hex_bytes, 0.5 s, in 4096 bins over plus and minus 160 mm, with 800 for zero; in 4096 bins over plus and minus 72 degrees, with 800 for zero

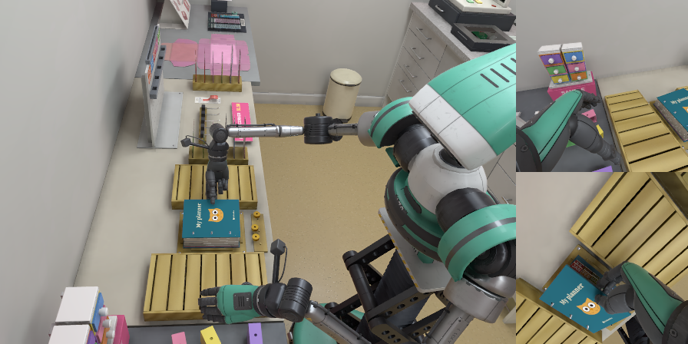R -66 951 938, 9 53 -84, -10 85 52, 0, tips 15 40 124, 24 54 125, 5 54 125, -10 43 56, -22 41 51. L 6 830 525, -10 83 55, 99 1 16, 96, tips 15 12 123, 21 -106 124, 4 -106 125, -13 -107 122, -28 -104 102. Base. Camera 1001, 6 65 75, 100 -9 0

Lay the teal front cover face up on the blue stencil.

8038117E7800800800FFF800800800800800800800800800800800800800800800800800800800800800000800800800800800800800800800800800800800800800800800800
